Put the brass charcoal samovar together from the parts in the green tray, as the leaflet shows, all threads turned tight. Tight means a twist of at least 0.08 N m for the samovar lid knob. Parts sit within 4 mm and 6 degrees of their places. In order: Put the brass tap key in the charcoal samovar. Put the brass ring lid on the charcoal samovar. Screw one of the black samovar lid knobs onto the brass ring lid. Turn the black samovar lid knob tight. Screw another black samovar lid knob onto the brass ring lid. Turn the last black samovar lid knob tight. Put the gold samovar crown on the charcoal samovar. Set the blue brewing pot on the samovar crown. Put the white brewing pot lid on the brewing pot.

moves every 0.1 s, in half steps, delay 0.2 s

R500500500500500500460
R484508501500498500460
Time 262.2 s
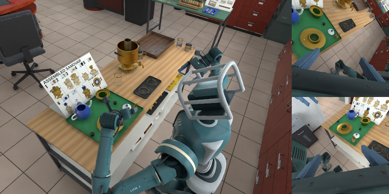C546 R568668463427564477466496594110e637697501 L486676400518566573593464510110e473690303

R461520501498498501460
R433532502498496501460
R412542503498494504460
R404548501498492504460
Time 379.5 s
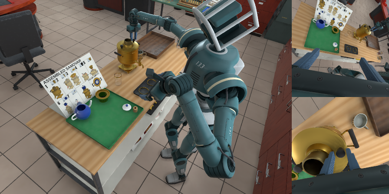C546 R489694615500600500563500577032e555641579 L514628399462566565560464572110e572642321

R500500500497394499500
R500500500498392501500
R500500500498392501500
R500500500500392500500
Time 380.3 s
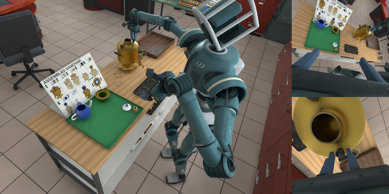C546 R489694615500600500423500564032e555641579 L514628399462566565560464572110e572642321

R500504500500392500500
R500504500498392501500
R500502500498416501500
R500502500500458500500
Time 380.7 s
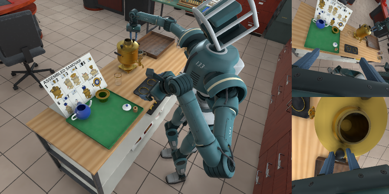C546 R489695615500600500400500490032e555642579 L514628399462566565560464572110e572642321

hold
hold
hold
hold
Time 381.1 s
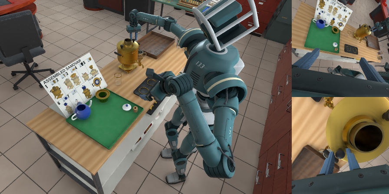C546 R489696615500600500407500463032e555642579 L514628399462566565560464572110e572642321

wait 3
R500502500500500500481
hold
R500500500
hold
hold
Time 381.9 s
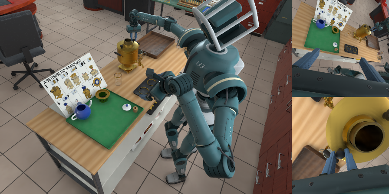C546 R489696615500600500407500463024e555642579 L514628399462566565560464572110e572642321

hold
R498500501
R493500504
R492500505500524500500
R495500503500566500500e493496497
R499500503500596500500
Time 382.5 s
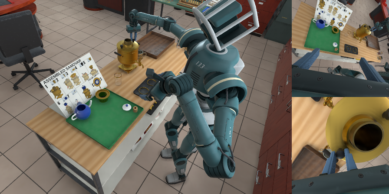C546 R488696615500600500406500465024e554642579 L514628399462566565560464572110e572642321

R501500502502606499500
R500500500502608499500
R500500500502608499500
R500500500502610499500
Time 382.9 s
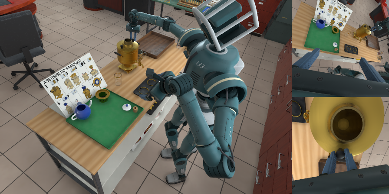C546 R488696616500600500409500541024e553642579 L514628399462566565560464572110e572642321

R500500500502610499500
R500500500503608501500
R500498500503608501500
R500498500502608499500
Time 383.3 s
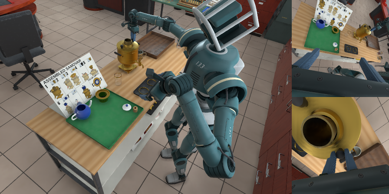C546 R488696616500600500457500590024e553642579 L514628399462566565560464572110e572642321

R500500500502608499500
R500500500503608501500
R500500500503608501500
R498498501502610499500
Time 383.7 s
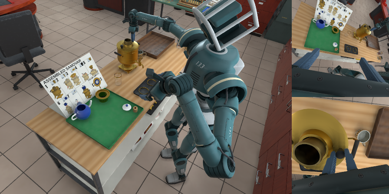C546 R488696616500600500543500590024e553642579 L514628399462566565560464572110e572642321

R498498501502610499500
R500500500502608499500
R500500500503608501500
R500500500502608499500
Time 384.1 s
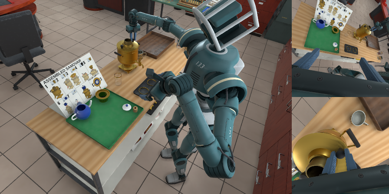C546 R488696616500600500591500541024e552642578 L514628399462566565560464572110e572642321

R500500500502608499500
R500500500502608499500
R500500500502610499500
R501500502500586500500
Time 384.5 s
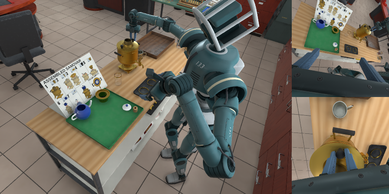C546 R488696615500600500594500465024e553643579 L514628399462566565560464572110e572642321

R500500500500544500500
hold
R497498499
hold
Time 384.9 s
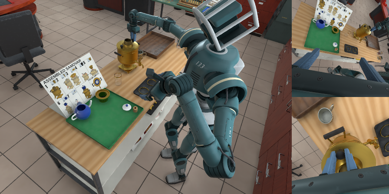C546 R488696616500600500566500425024e553643579 L514628399462566565560464572110e572642321

hold
R497500499501500502510
R497500499501500502508
hold
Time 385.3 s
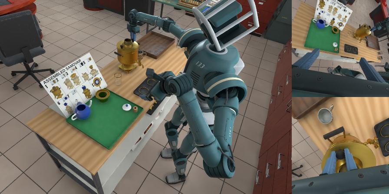C546 R488696616501600500566500425024e553643578 L514628399462566565560464572110e572642321

hold
hold
hold
R500474500
R499448498500500500540
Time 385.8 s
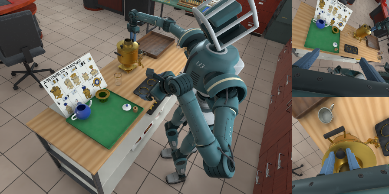C546 R488696616500600501566500425032e553643579 L514628399462566565560464572110e572642321

R498434489498494501540
R497436476498486504540
R494454457497474507540
R492478439495466508540
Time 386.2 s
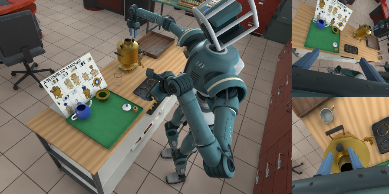C546 R487684613499600500569501428051e554640579 L514628399462566565560464572110e572642321

R490496431496464509540
R490502431496464509540
R490508435496462509532
R490512438496462512500
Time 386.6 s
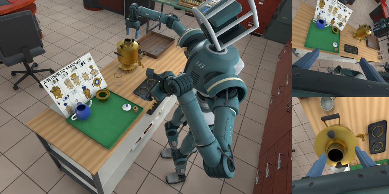C546 R485681601493600498584504445082e559637581 L514628399462566565560464572110e572642321

R488514439497464511500
R487516442499464513500
R485518443499462513500
R488518446500462512500
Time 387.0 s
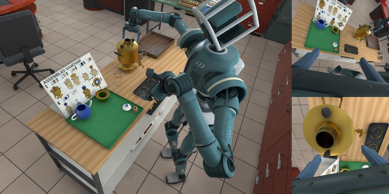C546 R482684586486599493596512473110e564634583 L514628399462566565560464572110e572642321

R488518446501464513500
R487520449501464513500
R487520449501464513500
R485520450503464512500
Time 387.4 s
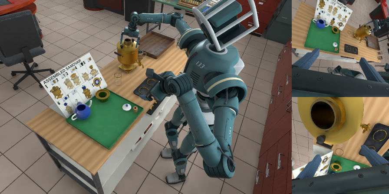C546 R480687576480597490598520497110e566633583 L514628399462566565560464572110e572642321

R485522450504464514500
R485522450504464514500
R486522452505466516500
R485522453505466516500
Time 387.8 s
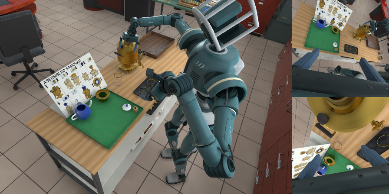C546 R476692564473595486591530527110e565635583 L514628399462566565560464572110e572642321

R485522453505466516500
R485524453505464516500
R486524455508464516500
R484524456508466516500
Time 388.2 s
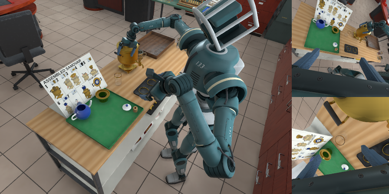C546 R473697554466592482577538551110e563637582 L514628399462566565560464572110e572642321

R483524454508468516500
R483526454509468518500
R482526457511466517500
R482528457511466517500e481516493
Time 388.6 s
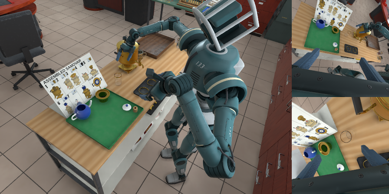C546 R469702545460589479557542570110e561641581 L514628399462566565560464572110e572642321

R481526455511468517500
R481526455512468519500
R481530455512468519500
R481530458512470519500
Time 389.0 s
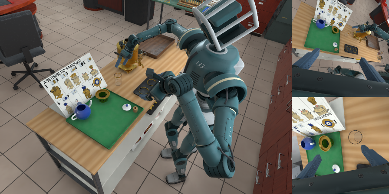C546 R465707536455586476536542584110e557644580 L514628399462566565560464572110e572642321

R478528457513470520500
R478530457513470520500
R479532454514470519500
R477532456514470519500
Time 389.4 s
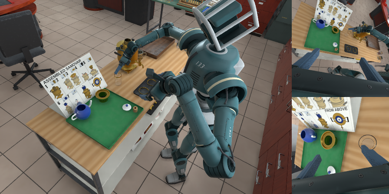C546 R460715526448581473506535593110e552652576 L514628399462566565560464572110e572642321

R474532455516470521500
R474534455516472521500
R474536455516472521500
R474538455516472521500
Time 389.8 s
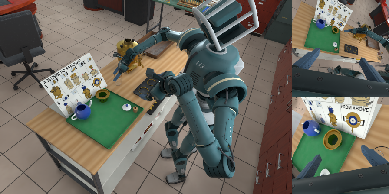C546 R456721518444577471484525596110e548657573 L514628399462566565560464572110e572642321

R470538455516472521500
R470540455517474520500
R473532465513480518500
R481522474510486512500
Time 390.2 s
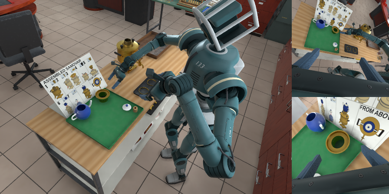C546 R450729508439572467462509592110e543665567 L514628399462566565560464572110e572642321

R490512488
R497502495501498502500
hold
R501500502
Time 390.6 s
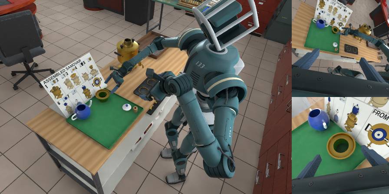C546 R446734503436570467453500589110e539670561 L514628399462566565560464572110e572642321

R498504501
R485518495
R472530485
R468536482e470516464
R469536484e472512463
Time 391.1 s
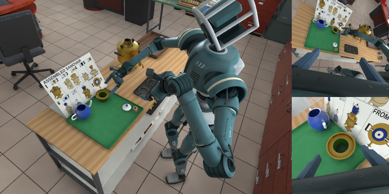C546 R445735503437570466453500588110e538670560 L514628399462566565560464572110e572642321

R473530486501500502500e476512465
R476526489
R479522489
R482520490
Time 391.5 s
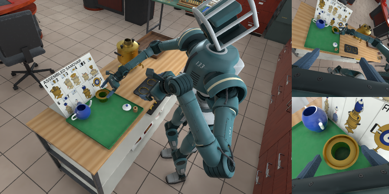C546 R438743499436569466453500588110e531674551 L514628399462566565560464572110e572643321

R489512493
hold
hold
R501500502500500500485
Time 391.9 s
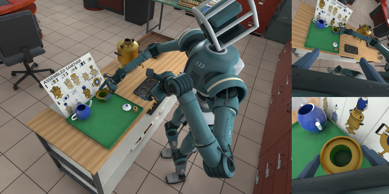C546 R435747498436569466453500588110e529675547 L514628399462566565560464572110e572643321

hold
hold
hold
hold
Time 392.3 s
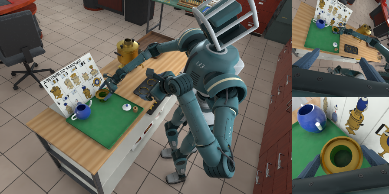C546 R435746498436569466453500588107e529675547 L514628399462566565560464572110e572642321

hold
R500474500
R500444504500502500500
R499416522500504500500
R505406542500508500500
R507404560500512500500
